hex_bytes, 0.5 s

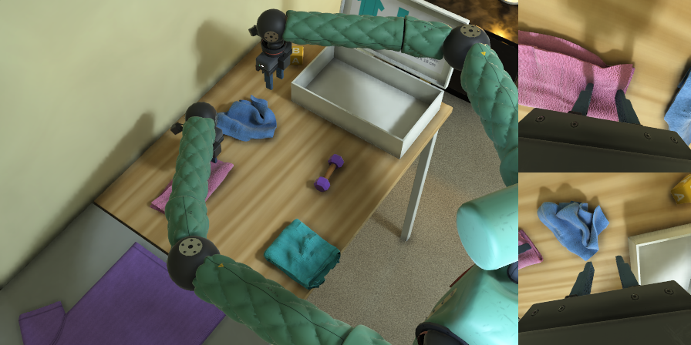R -16 1508 1399, 0 100 0, 60 0 80, 41. L -214 1651 1205, -1 100 -1, 55 2 83, 40. Base. Camera 1670, -3 81 58, 100 4 0

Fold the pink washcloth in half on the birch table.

800800800800800800A177FF8637D18088017FE92C800800800
